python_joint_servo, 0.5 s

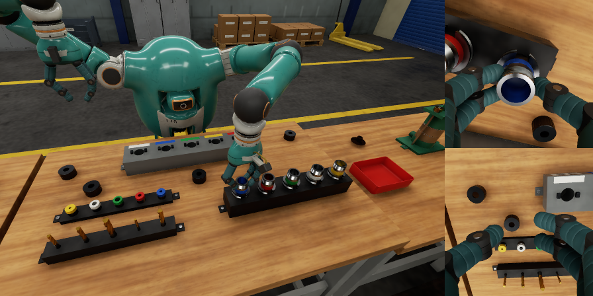R joints 29 132 26 114 -41 96 133, 333 -288 273, 0 0 -100, 0 100 0, 29, tips 0 -24 145, 12 22 146, -12 22 146. L joints 129 46 -98 68 -66 85 -30, 601 108 106, -2 1 -100, 25 -97 -1, 25, tips 0 21 145, 12 -22 146, -12 -22 146. Torso joints 407. Base. Camera 969 -61 549, -74 22 -63, 26 96 3
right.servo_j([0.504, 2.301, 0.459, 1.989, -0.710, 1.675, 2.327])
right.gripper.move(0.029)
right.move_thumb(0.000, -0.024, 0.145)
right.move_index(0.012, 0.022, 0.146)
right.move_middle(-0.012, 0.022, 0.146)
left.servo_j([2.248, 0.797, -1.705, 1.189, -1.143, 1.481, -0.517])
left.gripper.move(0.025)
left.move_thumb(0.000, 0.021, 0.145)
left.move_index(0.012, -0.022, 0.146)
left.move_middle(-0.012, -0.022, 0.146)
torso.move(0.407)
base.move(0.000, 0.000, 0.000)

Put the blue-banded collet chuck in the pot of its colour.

right.servo_j([0.506, 2.300, 0.458, 1.991, -0.711, 1.675, 2.329])
right.move_index(0.012, 0.023, 0.146)
right.move_middle(-0.012, 0.023, 0.146)
left.servo_j([2.325, 0.804, -1.660, 1.182, -1.118, 1.582, -0.580])
left.gripper.move(0.010)
left.move_thumb(0.000, -0.006, 0.132)
left.move_index(0.012, 0.001, 0.137)
left.move_middle(-0.012, 0.001, 0.137)
